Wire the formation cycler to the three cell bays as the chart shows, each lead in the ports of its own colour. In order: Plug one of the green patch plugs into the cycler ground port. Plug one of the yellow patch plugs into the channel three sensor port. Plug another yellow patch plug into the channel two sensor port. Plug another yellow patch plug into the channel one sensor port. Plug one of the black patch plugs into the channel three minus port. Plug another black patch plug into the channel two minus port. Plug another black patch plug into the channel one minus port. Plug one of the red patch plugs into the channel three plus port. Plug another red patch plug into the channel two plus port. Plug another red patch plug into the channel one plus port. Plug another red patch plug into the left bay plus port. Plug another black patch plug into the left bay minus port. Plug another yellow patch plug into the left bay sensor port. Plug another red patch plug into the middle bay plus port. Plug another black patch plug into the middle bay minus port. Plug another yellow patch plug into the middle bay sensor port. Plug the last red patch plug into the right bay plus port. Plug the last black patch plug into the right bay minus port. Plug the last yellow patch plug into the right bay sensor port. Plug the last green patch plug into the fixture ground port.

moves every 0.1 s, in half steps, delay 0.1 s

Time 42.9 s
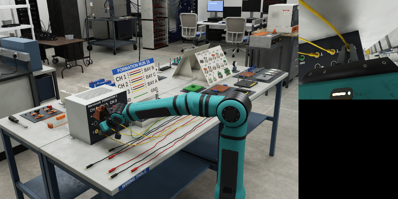C521 R426679615445567550433500426010

R492498510
R492498510
R493496507
R493496507
R491496508
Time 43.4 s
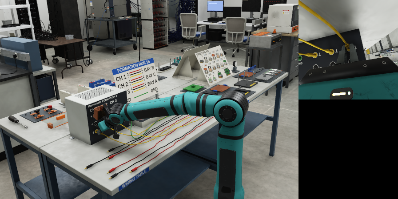C521 R424679617445566551433500426010

R490498509
R488496511
R490498509
R488498511
R487498512
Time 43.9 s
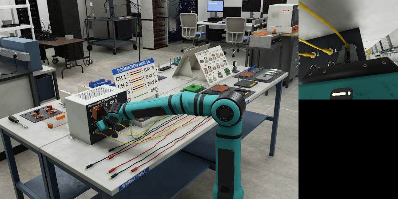C521 R423679618446567550432501426010

hold
R496498504
R499496501
R501496499
R504496496
hold
